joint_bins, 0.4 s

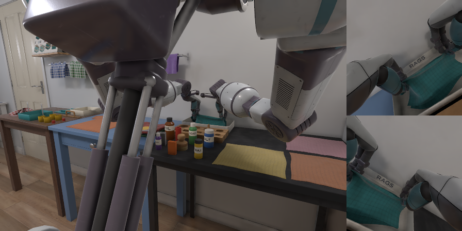R joints 71 3 -50 71 -1 -66 50, 924 103 862, 26 -1 -97, 97 -1 26, 0, tips 22 51 152, 31 68 154, 6 64 153. L joints 65 32 -34 78 32 -60 19, 916 282 851, 11 -1 -99, -99 7 -11, 0, tips 21 -46 154, 31 -63 155, 6 -62 155. Torso joints 481. Base. Camera -241 -165 1120, 86 46 -21, 47 -88 -1

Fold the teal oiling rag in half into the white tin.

128 127 127 123 123 137 130 0 128 128 128 128 128 128 128 128 128 129 126 127 123 126 133 127 0 128 128 128 128 128 128 128 128 128 128 128 128 128
